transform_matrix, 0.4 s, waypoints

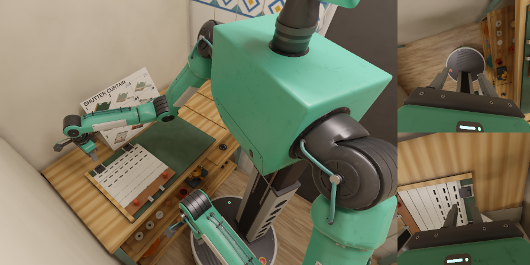R 606 -426 135, 0 0 -100, 44 -90 0, 30. L 303 81 167, 0 0 -100, 0 -100 0, 74. Base. Camera 400 317 980, -27 -60 -75, -91 41 0
right matrix: 0.899 0.438 -0.001 0.606 0.438 -0.899 0.003 -0.426 0.000 -0.003 -1.000 0.135; gripper: 0.030
left matrix: 1.000 0.002 0.003 0.303 0.002 -1.000 0.003 0.081 0.003 -0.003 -1.000 0.167; gripper: 0.074
base: 0.000 0.000 0.000

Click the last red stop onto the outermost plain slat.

right matrix: 0.899 0.437 -0.011 0.601 0.437 -0.899 0.003 -0.416 -0.008 -0.008 -1.000 0.160
left matrix: 1.000 0.002 0.004 0.304 0.002 -1.000 0.003 0.081 0.004 -0.003 -1.000 0.167
